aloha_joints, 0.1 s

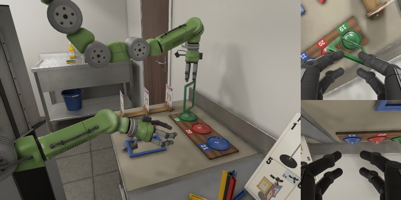R joints -52 -23 34 82 133 40 120, 473 163 120, 79 46 -41, -50 87 0, 33, tips 18 -24 146, 18 25 146, -18 24 147, -18 -25 146. L joints 35 34 47 30 57 -144 -71, 542 522 247, 0 0 -100, 6 100 0, 24, tips 18 20 147, 18 -20 147, -18 -20 146, -18 20 146. Torso joints 822. Base. Camera 540 -463 541, -20 90 -40, 98 21 -2
[0.613, 0.585, 0.827, 0.526, 1.001, -2.521, -1.246, 0.19, 0.018, 0.020, 0.147, 0.018, -0.020, 0.147, -0.018, -0.020, 0.146, -0.018, 0.020, 0.146, -0.902, -0.394, 0.595, 1.426, 2.321, 0.697, 2.100, 0.26, 0.018, -0.024, 0.146, 0.018, 0.025, 0.146, -0.018, 0.024, 0.147, -0.018, -0.025, 0.146, 0.822, 0.000, 0.000, 0.000]

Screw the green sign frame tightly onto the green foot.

[0.613, 0.579, 0.920, 0.389, 0.928, -2.423, -0.808, 0.20, 0.018, 0.020, 0.147, 0.018, -0.021, 0.146, -0.018, -0.021, 0.146, -0.018, 0.020, 0.146, -0.902, -0.386, 0.581, 1.432, 2.321, 0.697, 2.100, 0.26, 0.018, -0.024, 0.146, 0.018, 0.025, 0.146, -0.018, 0.024, 0.147, -0.018, -0.024, 0.146, 0.823, 0.000, 0.000, 0.000]
